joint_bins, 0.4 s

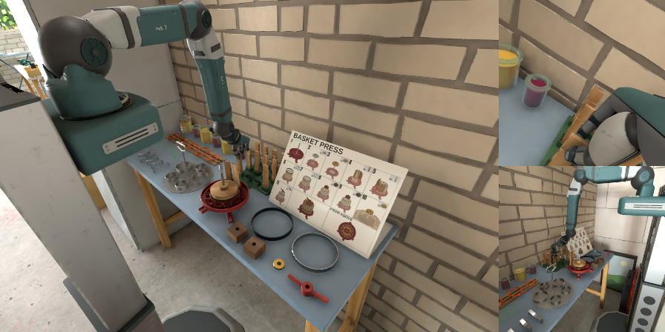R joints -10 80 94 -34 22, 587 120 944, 3 24 -97, 99 -13 0, 0, tips 15 35 125, 16 55 126, 7 44 73. Torso joints 989. Base. Camera -139 -568 1535, 63 55 -55, 62 -78 -7

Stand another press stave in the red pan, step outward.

128 117 138 129 128 0 128 128 128 128 128 128 128 128 128 128 128 128 128
